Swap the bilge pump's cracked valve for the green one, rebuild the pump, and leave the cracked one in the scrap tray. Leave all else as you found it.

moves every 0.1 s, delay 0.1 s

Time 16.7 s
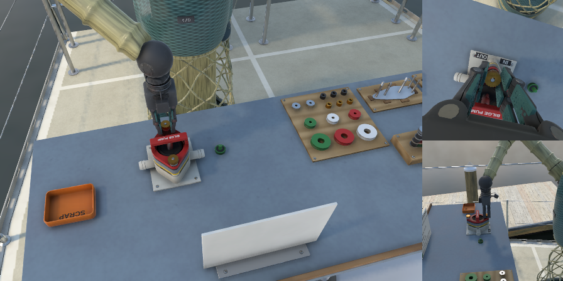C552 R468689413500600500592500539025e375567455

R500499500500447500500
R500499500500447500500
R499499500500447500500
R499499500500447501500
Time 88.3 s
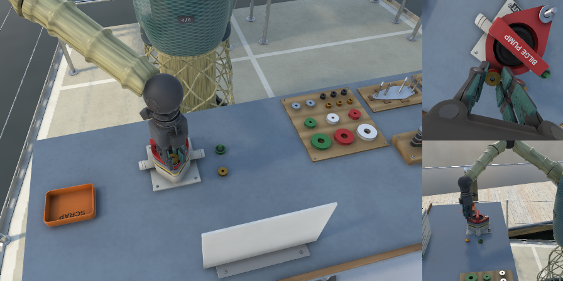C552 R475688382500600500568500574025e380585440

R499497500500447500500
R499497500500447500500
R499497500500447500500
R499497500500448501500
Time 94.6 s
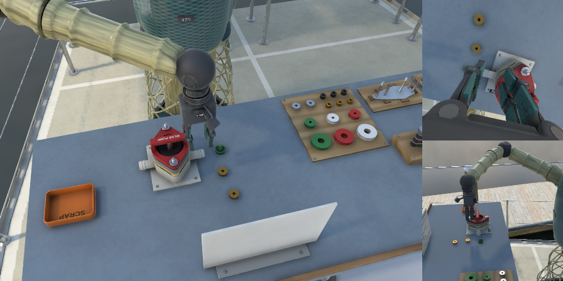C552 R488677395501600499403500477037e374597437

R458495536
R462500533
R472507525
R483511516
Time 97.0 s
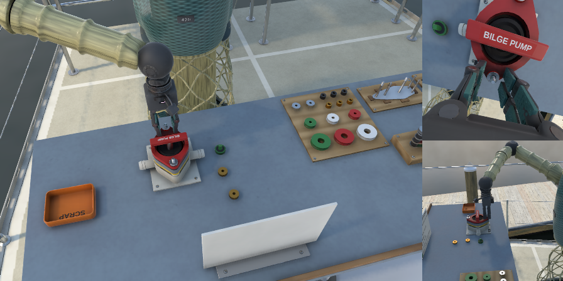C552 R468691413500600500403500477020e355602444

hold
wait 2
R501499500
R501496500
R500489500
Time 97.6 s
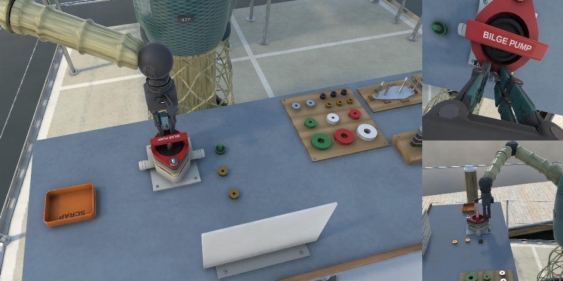C552 R468690413500600500403500478019e356602444

R501482501
R504478502
R509478503
R522488506
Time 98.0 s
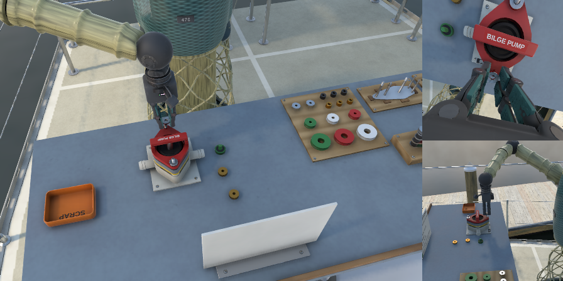C552 R469682414500600500403500478019e356598446

R536500510
R545513512
R547522513
R544530513
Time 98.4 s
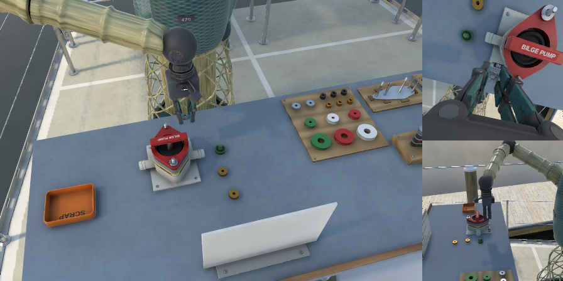C552 R487686418499600500403500477019e373596438

R540537512
R533542510
R525543507e529523484
R514537504e518523488
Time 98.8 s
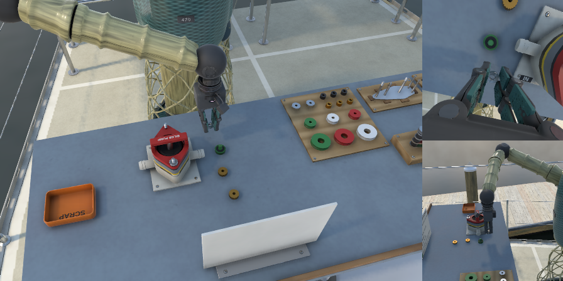C552 R502703422499600500403499478019e390603429

R506531502
R502522501
R501515501
R501508500
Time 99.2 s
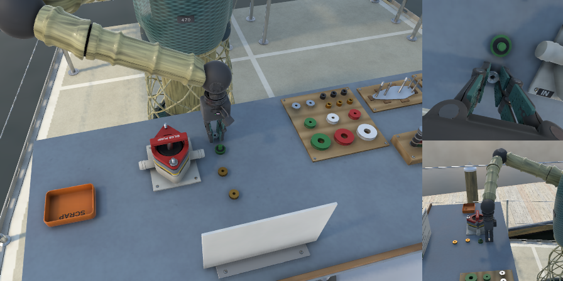C552 R504714423500600500403500478019e393609427

R500504500
hold
hold
R499501500500500501513
hold
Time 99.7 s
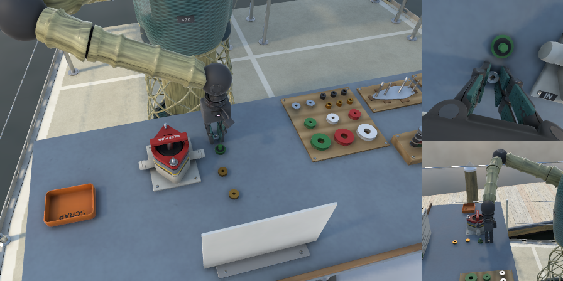C552 R504714423500600500403500478019e394609426

hold
hold
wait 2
R501500500
R501496500
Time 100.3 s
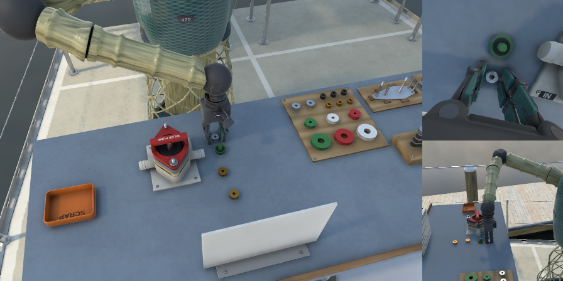C552 R504714423500600500403500478033e394609426

R500487500
R499476499
R497464496
R494454491
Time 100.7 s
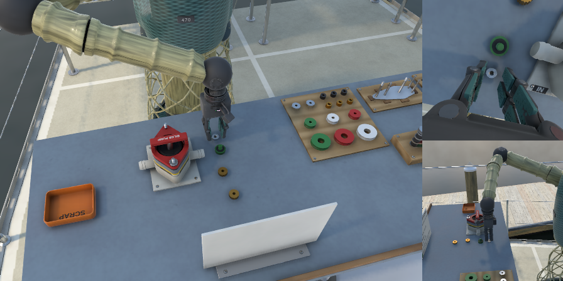C552 R503705422500600500403500478033e391604429

R488450482
R482452474501500500504
R477458467
R473465460500500500500
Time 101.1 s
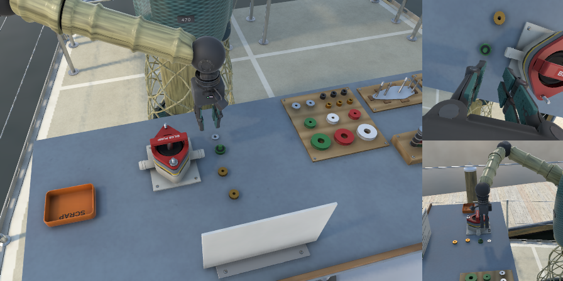C552 R496684411500600501403500477037e382597434

R470473455
R469482454
R469491454
R472500459
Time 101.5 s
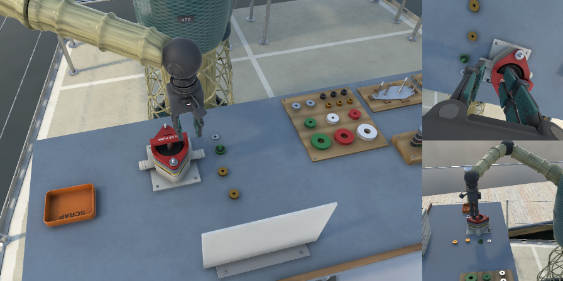C552 R482675392500600501403501477037e373597437

R479508469
R487512480
R494510490
R499506497
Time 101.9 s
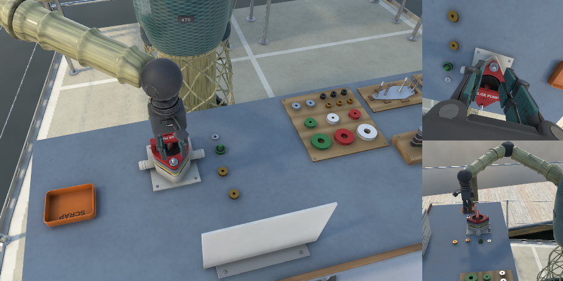C552 R475679382500600501403500477037e370601437

hold
hold
hold
R500502500
R500504500
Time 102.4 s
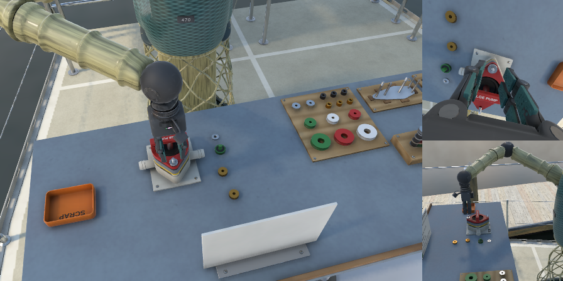C552 R475680382500600500403500477037e370601437

R500509500
R501514501
R501517501500499500500
R500517501
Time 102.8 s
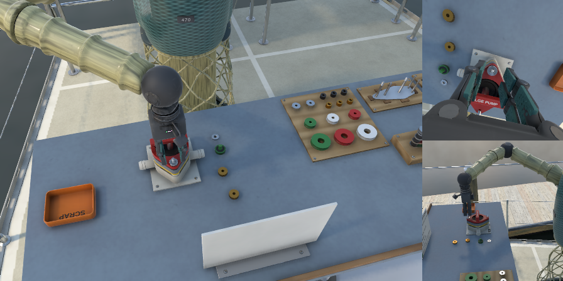C552 R475684382500600500403500477037e371604436

R500514501
R500510500
R501507500
R501504500
